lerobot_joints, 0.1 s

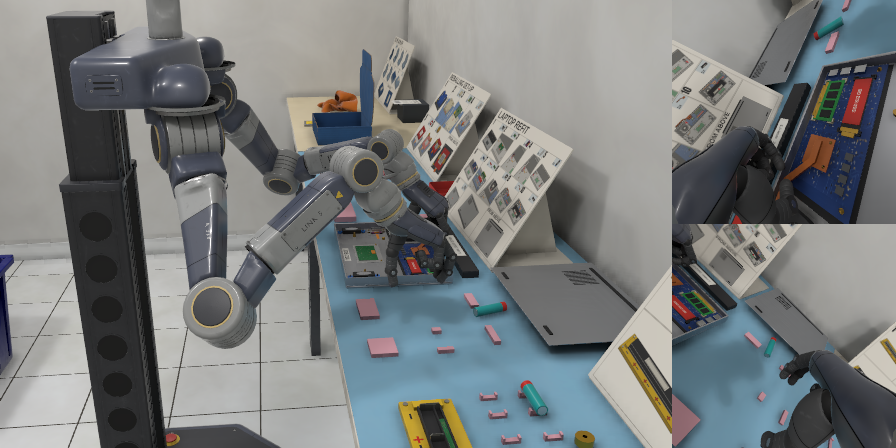R joints 71 47 -65 116 46 -89 10, 458 -275 113, 1 0 -100, 98 18 1, 68, tips 15 5 124, 24 89 125, 6 88 125, -10 40 66, -22 39 59. L joints 31 44 -60 86 35 -71 -5, 567 103 21, 5 10 -99, -81 59 2, 4, tips 18 -33 107, 18 -61 108, 7 -43 72, -10 -40 64, -21 -39 58. Torso joints 529. Base. Camera 219 -1321 620, 9 93 -36, 100 -10 0
{"right_j1.pos": 70.9, "right_j2.pos": 46.6, "right_j3.pos": -64.8, "right_j4.pos": 116.0, "right_j5.pos": 45.8, "right_j6.pos": -88.6, "right_j7.pos": 10.4, "right_grip.pos": 71, "right_thumb_x.pos": 15.1, "right_thumb_y.pos": 5.2, "right_thumb_z.pos": 124.0, "right_index_x.pos": 23.8, "right_index_y.pos": 88.7, "right_index_z.pos": 125.3, "right_middle_x.pos": 6.5, "right_middle_y.pos": 88.3, "right_middle_z.pos": 124.9, "right_ring_x.pos": -9.7, "right_ring_y.pos": 40.1, "right_ring_z.pos": 65.8, "right_little_x.pos": -21.7, "right_little_y.pos": 39.4, "right_little_z.pos": 59.4, "left_j1.pos": 31.0, "left_j2.pos": 44.2, "left_j3.pos": -60.1, "left_j4.pos": 86.0, "left_j5.pos": 35.2, "left_j6.pos": -70.9, "left_j7.pos": -4.7, "left_grip.pos": 4, "left_thumb_x.pos": 17.9, "left_thumb_y.pos": -33.2, "left_thumb_z.pos": 106.8, "left_index_x.pos": 18.2, "left_index_y.pos": -61.0, "left_index_z.pos": 107.7, "left_middle_x.pos": 6.8, "left_middle_y.pos": -43.3, "left_middle_z.pos": 71.7, "left_ring_x.pos": -9.6, "left_ring_y.pos": -40.1, "left_ring_z.pos": 63.8, "left_little_x.pos": -21.1, "left_little_y.pos": -39.0, "left_little_z.pos": 57.9, "t1.pos": 529.1, "forward.pos": 0.0, "left.pos": 0.0, "turn_left.pos": 0.0}

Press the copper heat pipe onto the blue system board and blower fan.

{"right_j1.pos": 70.9, "right_j2.pos": 46.6, "right_j3.pos": -64.8, "right_j4.pos": 116.0, "right_j5.pos": 45.8, "right_j6.pos": -88.6, "right_j7.pos": 10.4, "right_grip.pos": 72, "right_thumb_x.pos": 15.2, "right_thumb_y.pos": 4.9, "right_thumb_z.pos": 124.0, "right_index_x.pos": 23.7, "right_index_y.pos": 88.9, "right_index_z.pos": 125.3, "right_middle_x.pos": 6.5, "right_middle_y.pos": 88.5, "right_middle_z.pos": 124.9, "right_ring_x.pos": -9.8, "right_ring_y.pos": 40.6, "right_ring_z.pos": 65.6, "right_little_x.pos": -21.5, "right_little_y.pos": 39.4, "right_little_z.pos": 59.5, "left_j1.pos": 30.3, "left_j2.pos": 44.7, "left_j3.pos": -59.5, "left_j4.pos": 87.0, "left_j5.pos": 34.7, "left_j6.pos": -72.3, "left_j7.pos": -2.6, "left_grip.pos": 0, "left_thumb_x.pos": 16.9, "left_thumb_y.pos": -38.2, "left_thumb_z.pos": 105.8, "left_index_x.pos": 18.2, "left_index_y.pos": -56.0, "left_index_z.pos": 107.7, "left_middle_x.pos": 5.8, "left_middle_y.pos": -43.3, "left_middle_z.pos": 74.7, "left_ring_x.pos": -9.6, "left_ring_y.pos": -40.0, "left_ring_z.pos": 65.8, "left_little_x.pos": -21.1, "left_little_y.pos": -39.0, "left_little_z.pos": 59.9, "t1.pos": 529.1, "forward.pos": 0.0, "left.pos": 0.0, "turn_left.pos": 0.0}
